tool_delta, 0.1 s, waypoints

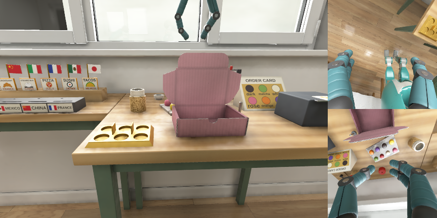R 88 -74 479, 1 97 23, -100 0 8, 32, tips 0 -25 145, 12 24 147, -12 24 147. L -327 -74 135, 0 100 0, 92 0 39, 126, tips 0 75 145, 12 -74 147, -12 -74 147. Base. Head -23 18. Camera 169, 0 30 95, 100 0 0

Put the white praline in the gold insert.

R497501532503504512501t500499500i500500500m500500500 L500501500500500500500
